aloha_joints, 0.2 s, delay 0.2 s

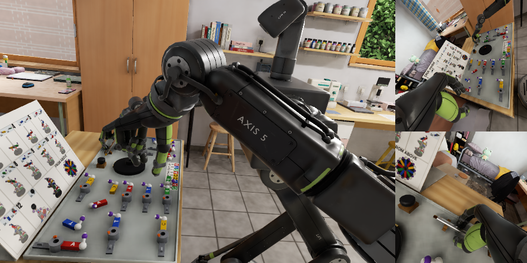R joints 56 49 -64 77 62 -47 30, 605 -290 23, -1 20 -98, 100 2 -1, 25, tips 15 27 124, 23 67 125, 6 67 125, -10 40 66, -22 39 60. L joints 76 88 -47 117 112 -79 -12, 363 329 310, 0 0 -100, -71 71 0, 32, tips 15 -23 124, 24 -70 125, 7 -70 125, -10 -40 66, -22 -39 60. Torso joints 389. Base. Camera 314 740 547, -8 -92 -37, -99 4 11
[1.320, 1.544, -0.816, 2.048, 1.953, -1.385, -0.208, 0.33, 0.015, -0.023, 0.124, 0.024, -0.070, 0.125, 0.007, -0.070, 0.125, -0.010, -0.040, 0.066, -0.022, -0.039, 0.060, 0.972, 0.852, -1.115, 1.342, 1.080, -0.815, 0.523, 0.26, 0.015, 0.027, 0.124, 0.023, 0.067, 0.125, 0.006, 0.067, 0.125, -0.010, 0.040, 0.066, -0.022, 0.039, 0.060, 0.389, 0.000, 0.000, 0.000]

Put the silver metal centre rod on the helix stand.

[1.320, 1.543, -0.816, 2.047, 1.952, -1.385, -0.208, 0.33, 0.015, -0.023, 0.124, 0.024, -0.070, 0.125, 0.007, -0.070, 0.125, -0.010, -0.040, 0.066, -0.021, -0.039, 0.060, 0.972, 0.852, -1.115, 1.341, 1.080, -0.815, 0.523, 0.11, 0.015, 0.035, 0.124, 0.024, 0.059, 0.125, 0.007, 0.059, 0.125, -0.010, 0.040, 0.066, -0.021, 0.039, 0.060, 0.389, 0.000, 0.000, 0.000]
